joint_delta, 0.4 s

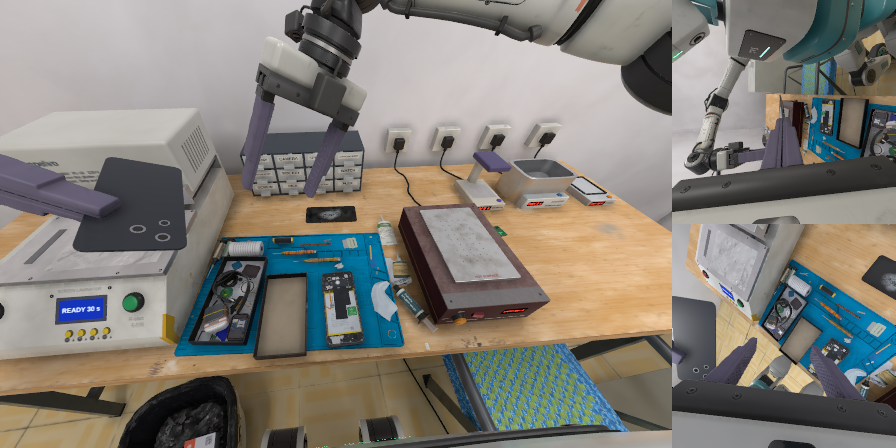R joints 115 15 -97 75 -44 80 35, 445 52 280, -19 43 -88, 34 -81 -47, 92. L joints 100 83 -80 109 -21 83 -140, 327 204 346, -15 -90 -42, -19 44 -88, 0. Torso joints 267. Base. Head -5 46. Camera 151 -7 487, 69 -6 -72, -9 -100 0

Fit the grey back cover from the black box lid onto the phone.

R494501503493502500489500 L481384415535453324476501 B500500500
